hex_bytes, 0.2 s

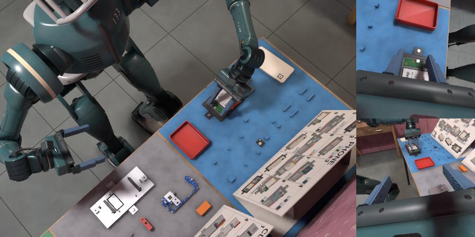R -308 1199 408, 85 32 41, 48 -18 -86, 110. L 59 1356 583, -50 72 -47, -68 0 73, 47. Base. Camera 1400, -5 93 37, 100 5 0

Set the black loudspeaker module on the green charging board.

8008008008008008000008117BF7D68008008009F7800800800
